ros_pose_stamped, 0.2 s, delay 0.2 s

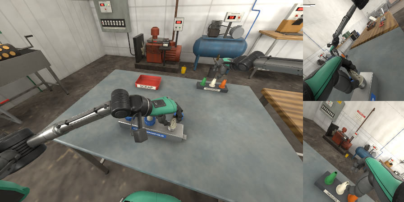R 769 -312 121, 37 1 -93, 93 1 37, 48, tips 15 15 124, 24 78 125, 6 78 125, -10 40 66, -22 39 60. L 391 -36 100, 16 -34 -93, -42 82 -38, 20, tips 15 -27 124, 24 -62 125, 6 -62 125, -10 -43 56, -22 -42 51. Base. Head 7 35. Camera 146 12 431, 72 11 -68, 13 -99 -2
right_pose: {position: {x: 0.7687, y: -0.3120, z: 0.1205}, orientation: {x: 0.690, y: 0.698, z: 0.136, w: 0.134}}
right_gripper: {position: 0.0477}
right_thumb: {thumb_x: 0.0149, thumb_y: 0.0154, thumb_z: 0.1244}
right_index: {index_x: 0.0238, index_y: 0.0781, index_z: 0.1255}
right_middle: {middle_x: 0.0062, middle_y: 0.0782, middle_z: 0.1251}
right_ring: {ring_x: -0.0098, ring_y: 0.0400, ring_z: 0.0664}
right_little: {little_x: -0.0216, little_y: 0.0388, little_z: 0.0600}
left_pose: {position: {x: 0.3907, y: -0.0357, z: 0.0998}, orientation: {x: -0.229, y: 0.954, z: -0.189, w: 0.039}}
left_gripper: {position: 0.0197}
left_thumb: {thumb_x: 0.0148, thumb_y: -0.0273, thumb_z: 0.1240}
left_index: {index_x: 0.0238, index_y: -0.0621, index_z: 0.1253}
left_middle: {middle_x: 0.0056, middle_y: -0.0621, middle_z: 0.1247}
left_ring: {ring_x: -0.0102, ring_y: -0.0431, ring_z: 0.0558}
left_little: {little_x: -0.0218, little_y: -0.0415, little_z: 0.0511}
base: {forward: 0.0000, left: 0.0000, turn_left: 0.000}
head: {pan: 0.131, tilt: 0.619}

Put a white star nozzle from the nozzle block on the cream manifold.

right_pose: {position: {x: 0.7831, y: -0.3252, z: 0.1181}, orientation: {x: 0.713, y: 0.672, z: 0.138, w: 0.143}}
right_gripper: {position: 0.0479}
right_thumb: {thumb_x: 0.0154, thumb_y: 0.0150, thumb_z: 0.1244}
right_index: {index_x: 0.0238, index_y: 0.0789, index_z: 0.1255}
right_middle: {middle_x: 0.0060, middle_y: 0.0788, middle_z: 0.1256}
right_ring: {ring_x: -0.0098, ring_y: 0.0401, ring_z: 0.0668}
right_little: {little_x: -0.0213, little_y: 0.0389, little_z: 0.0602}
left_pose: {position: {x: 0.3913, y: -0.0368, z: 0.0998}, orientation: {x: -0.229, y: 0.954, z: -0.190, w: 0.040}}
left_gripper: {position: 0.0052}
left_thumb: {thumb_x: 0.0160, thumb_y: -0.0388, thumb_z: 0.1220}
left_index: {index_x: 0.0231, index_y: -0.0576, index_z: 0.1241}
left_middle: {middle_x: 0.0056, middle_y: -0.0598, middle_z: 0.1236}
left_ring: {ring_x: -0.0103, ring_y: -0.0434, ring_z: 0.0556}
left_little: {little_x: -0.0208, little_y: -0.0411, little_z: 0.0510}
base: {forward: -0.0001, left: 0.0000, turn_left: 0.000}
